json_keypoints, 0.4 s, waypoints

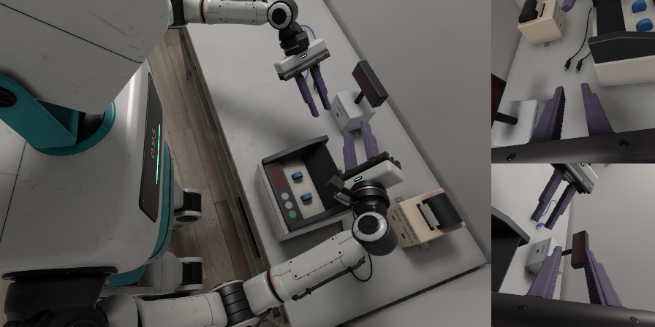R 560 114 235, 22 94 -27, 56 11 82, 36. L 522 237 153, 45 -61 -66, -89 -40 -23, 27. Base. Camera 241 -201 797, 9 40 -91, 99 -8 6
{"right": {"points": [533.2, 1.8, 267.5, 544.2, 111.1, 211.6, 575.1, 117.2, 257.4]}, "left": {"points": [468.2, 309.5, 232.2, 501.0, 227.3, 147.9, 542.5, 245.9, 158.8]}, "base": [0.0, 0.0, 0.000]}

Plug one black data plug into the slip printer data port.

{"right": {"points": [575.3, -21.2, 258.5, 573.5, 74.9, 181.6, 585.0, 98.4, 230.6]}, "left": {"points": [551.2, 227.7, 236.6, 556.8, 167.9, 130.1, 602.2, 176.0, 138.3]}, "base": [-0.1, 0.0, 0.000]}
